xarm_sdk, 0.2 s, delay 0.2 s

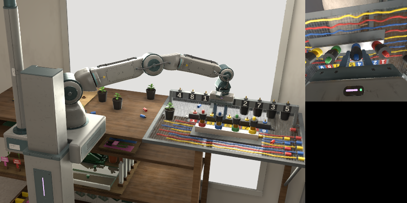R 392 -635 110, -2 1 -100, 3 100 1, 36. Base. Camera -1423 -758 962, 89 23 -40, 26 -97 3
arm.set_servo_cartesian([391.5, -634.5, 110.3, 179.7, -0.9, 178.5])
arm.set_gripper_position(276)
base.move(0.0, 0.0, 0.0)

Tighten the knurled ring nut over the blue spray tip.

arm.set_servo_cartesian([391.6, -634.7, 111.1, 180.0, -1.2, 178.4])
arm.set_gripper_position(392)
base.move(-0.1, 0.0, 0.0)
